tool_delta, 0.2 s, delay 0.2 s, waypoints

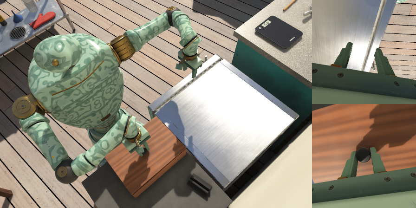R -166 1054 341, 18 96 -20, -77 1 -64, 29. L 63 964 698, 0 100 0, -64 0 77, 50. Base. Camera 1177, -9 87 48, 99 10 0

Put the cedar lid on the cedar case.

R497500509499501500490 L500500500500500500500 B500500500
